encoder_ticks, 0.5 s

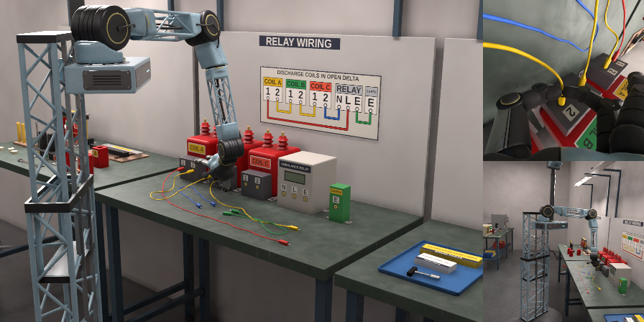R joints -57 87 -14 95 -57 -61 -13, 386 566 56, -23 70 -67, -53 49 69, 0, tips 0 -15 157, 30 117 163, 0 8 157, -30 111 168. Torso joints 926. Base. Camera 459 -1898 763, 1 97 -24, 100 -1 0
1400,3038,1885,3134,1400,1356,1905,0,0,-15,157,30,117,163,0,8,157,-30,111,168,926,0,0,2048

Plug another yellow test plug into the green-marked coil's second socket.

1403,3040,1884,3108,1388,1366,1927,0,0,7,142,30,101,174,0,-22,134,-30,108,169,926,0,0,2048
